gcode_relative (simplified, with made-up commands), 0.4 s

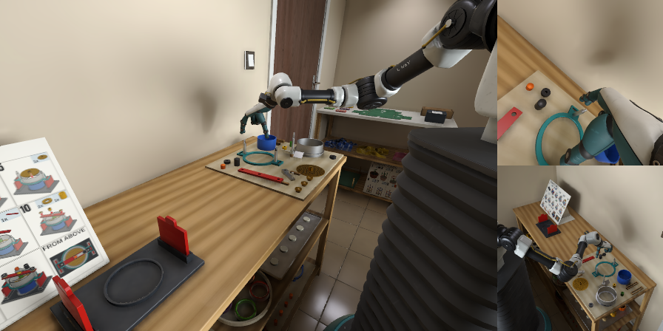R 430 -596 140, -4 -6 -100, 78 -63 1, 96, tips 15 -12 123, 24 105 124, 6 106 125, -10 40 66, -22 39 59. Base. Camera 559 349 425, -10 -90 -41, -99 11 2

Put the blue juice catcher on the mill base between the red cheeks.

G91 G1 X-40.6 Y-83.0 Z-10.2 A1.7 B-0.9 C-14.0 S96.0
